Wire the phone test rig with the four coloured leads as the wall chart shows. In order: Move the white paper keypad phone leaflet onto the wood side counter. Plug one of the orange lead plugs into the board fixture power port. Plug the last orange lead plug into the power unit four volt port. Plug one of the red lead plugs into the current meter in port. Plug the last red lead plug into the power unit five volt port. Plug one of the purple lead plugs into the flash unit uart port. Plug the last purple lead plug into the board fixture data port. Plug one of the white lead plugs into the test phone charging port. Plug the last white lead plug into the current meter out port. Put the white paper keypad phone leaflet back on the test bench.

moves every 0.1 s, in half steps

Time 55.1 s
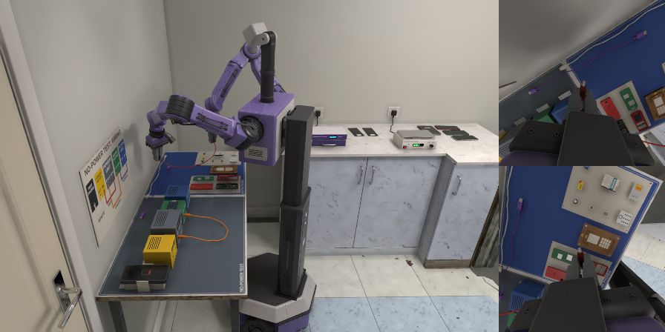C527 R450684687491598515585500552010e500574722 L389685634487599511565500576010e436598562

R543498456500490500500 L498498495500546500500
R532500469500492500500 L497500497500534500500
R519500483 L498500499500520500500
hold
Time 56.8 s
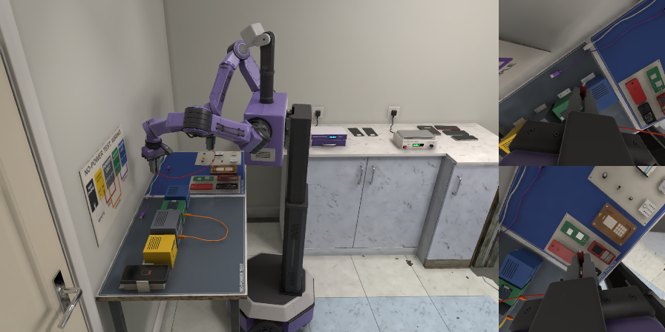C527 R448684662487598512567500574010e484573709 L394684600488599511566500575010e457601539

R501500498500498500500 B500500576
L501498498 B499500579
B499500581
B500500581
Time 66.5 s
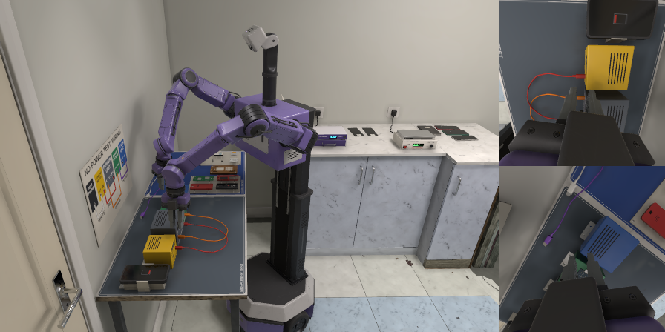C527 R403701596487598512569500572022e427594653 L431701523497599483401500516022e502601539

R452504566500536500500 L496502511500436500500
R452502564502536501500 L497502509500436500500
R456502559502532501500e487500531 L497502509500440500500
R460502554502530501500 L497502508500446500500
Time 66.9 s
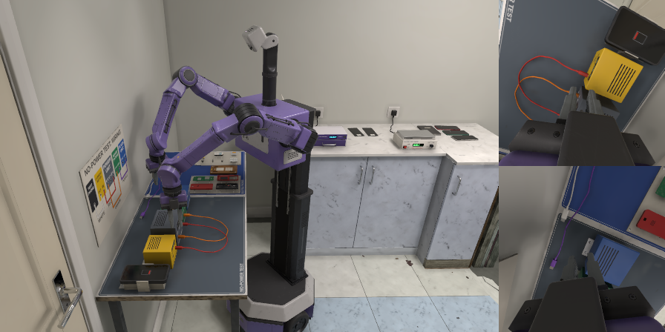C527 R394701609491598515584500554022e426593658 L430701525504599483404500472022e498602545

R468502542500524500500 L497502508500458500500
R477502530500518500500 L498502506500470500500e491508507
R488500517 L499500504500482500500
hold
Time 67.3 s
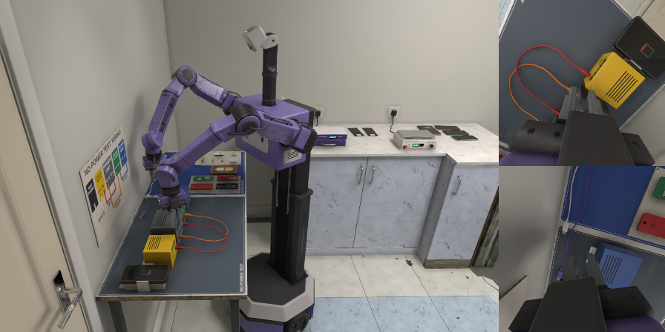C527 R390702614492598515589500545022e424593662 L429702526508598484410500456022e496603547

L500500500
hold
hold
B500500497
B500500487
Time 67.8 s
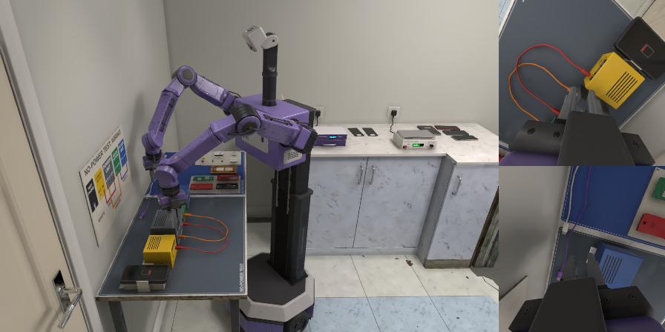C527 R390702615492598516590500545022e424593662 L429702527508599485411500455022e495603547

B500500472
R499500504 B500500457
R497500508 L496498505 B500500445
B500500435
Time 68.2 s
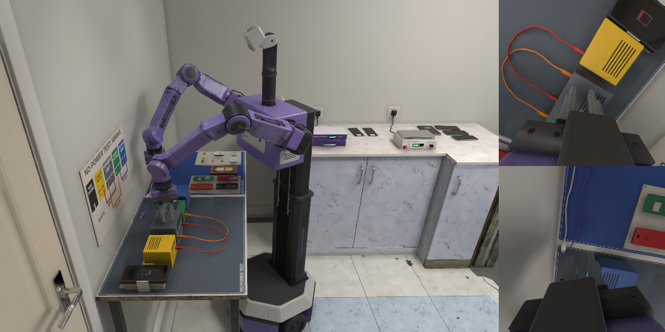C527 R388702631494598517594500534022e428593675 L417702539506599484406500466022e485603552

R501500504 B500500429
L501500503 B501500427
B501500427
B500500430
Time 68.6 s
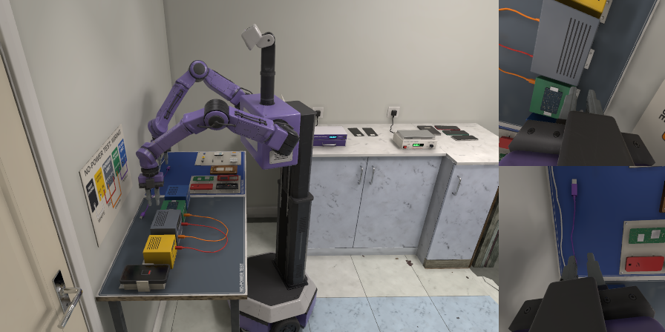C527 R389702662498598517599500513022e437593696 L398702566502599483401500487022e467603564

B500500437
B500500447
B500500458
L501500496 B500500472
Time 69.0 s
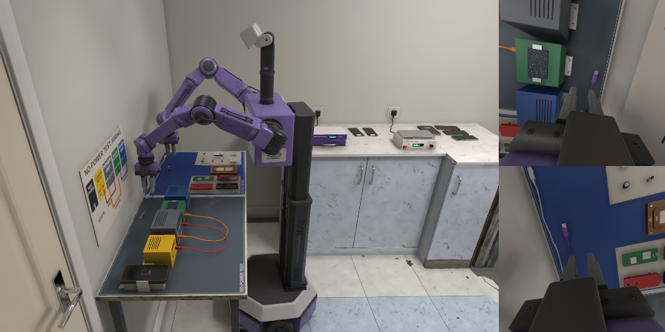C527 R395702684500598517600500498022e448593711 L388702588500598483400500502022e456603576

R499500496 L500500494 B500500487
R498500493 L500500494
hold
hold
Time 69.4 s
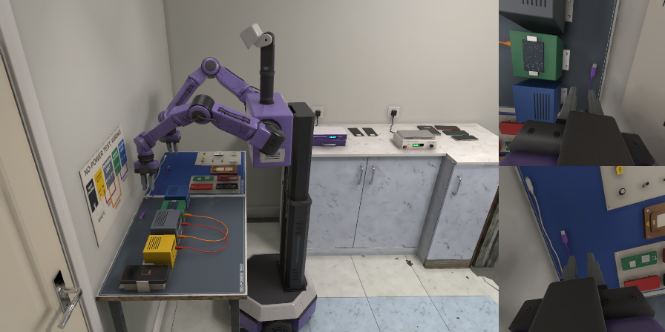C527 R396702688501598518600500494022e450593712 L386702592499599483400500506022e454603577

hold
hold
R480508508500498500504 L494508498500502500528
R459518515500496500500 L488518492
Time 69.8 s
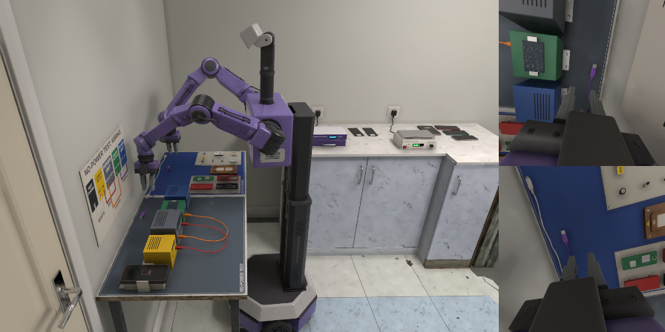C527 R396702688501598518600500494023e449594712 L386702592499599483400500506027e454604577

R442536522500494500500 L482538485500502500500
R438554527500494500500 L478556484500502500500
R452574528e465568503 L481574483
R471586524 L485584482500502500500
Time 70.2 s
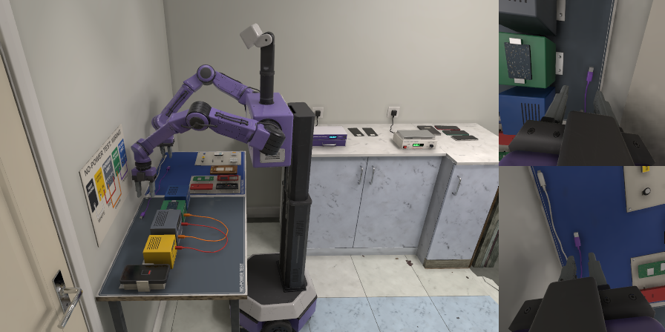C527 R385711693501598518600499498026e443603712 L383711589499599483400500507050e451611577

R488582517499498502500 L491582484
R498572512 L493572485
R501558509 L496558488
R501548509 L499546491
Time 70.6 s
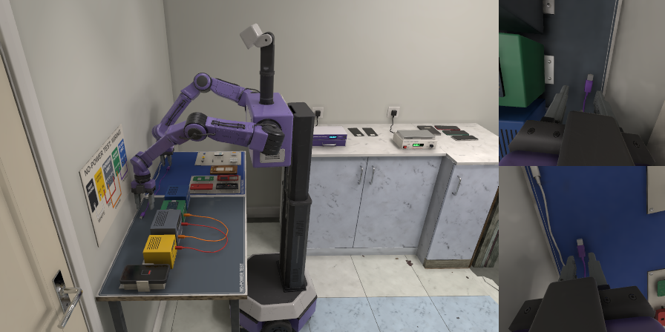C527 R384724695501598517600500498026e439613711 L381724587499599483400501508050e448622577

R499540508 L500540494
R500536506 L499534496
R501522504 L499524497
hold
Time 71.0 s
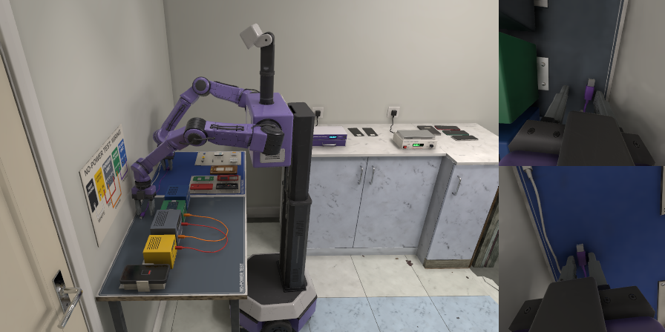C527 R384731697500598517600500499026e438617710 L381731586499599483400500508050e447627578

R500502500
hold
hold
R500500500500500500474 L500500500500500500460
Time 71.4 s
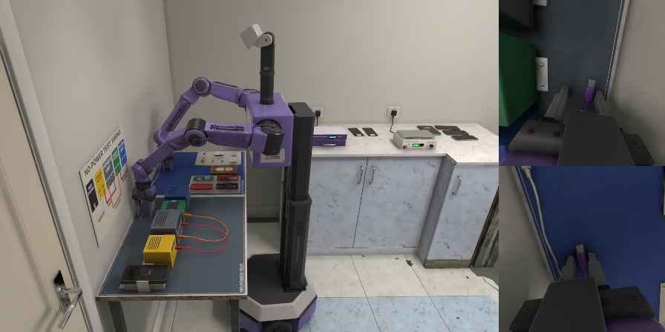C527 R384731697500598517600500499026e438617710 L381731586499599483400500508050e447627578

L500500500500500500460
L500500500500500500460
L501500498500500500480
hold
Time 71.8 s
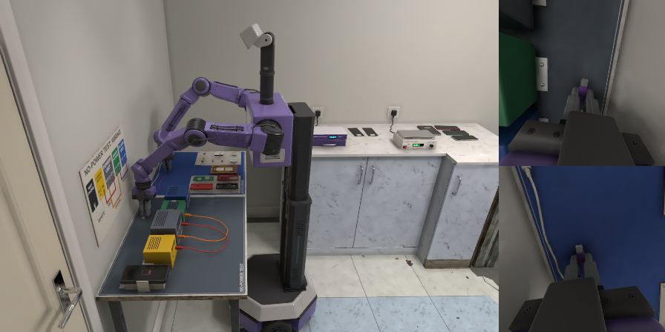C527 R384731697500598517600500499014e438617710 L381731586499599483400500508014e447627578

hold
L500500500
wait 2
R503474497e507482511 L503476503
R505446493500498500500e514464515 L506448506500502500500e505454491
R506414489500494500500 L509412512500506500500e512428489
